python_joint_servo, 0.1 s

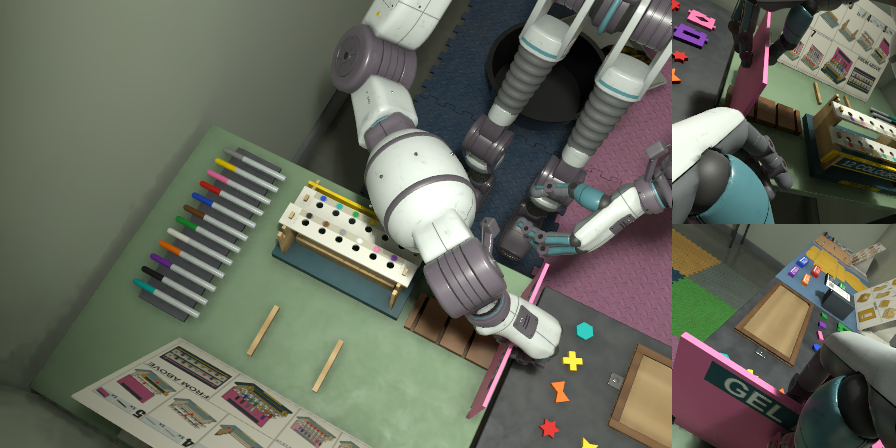R joints 55 12 -48 92 63 -82 -42, 602 153 120, 0 0 -100, -11 99 0, 1, tips 22 44 153, 30 65 155, 6 66 155. L joints -15 16 -1 138 42 -60 49, 376 75 112, 1 -85 -52, -93 -20 30, 40, tips 21 -28 153, 30 -88 155, 6 -88 154. Torso joints 526. Camera 927 46 1147, -30 -22 -93, -57 82 -1
right.servo_j([0.959, 0.202, -0.844, 1.612, 1.093, -1.425, -0.732])
right.gripper.move(0.001)
right.move_thumb(0.022, 0.044, 0.153)
right.move_index(0.030, 0.065, 0.155)
right.move_middle(0.006, 0.066, 0.155)
left.servo_j([-0.258, 0.273, -0.022, 2.406, 0.736, -1.049, 0.853])
left.gripper.move(0.040)
left.move_thumb(0.021, -0.028, 0.153)
left.move_index(0.030, -0.088, 0.155)
left.move_middle(0.006, -0.088, 0.154)
torso.move(0.526)

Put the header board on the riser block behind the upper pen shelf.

right.servo_j([0.965, 0.202, -0.842, 1.620, 1.095, -1.434, -0.722])
right.gripper.move(0.000)
right.move_thumb(0.023, 0.058, 0.149)
right.move_index(0.029, 0.056, 0.152)
right.move_middle(0.006, 0.060, 0.153)
left.move_thumb(0.021, -0.027, 0.153)
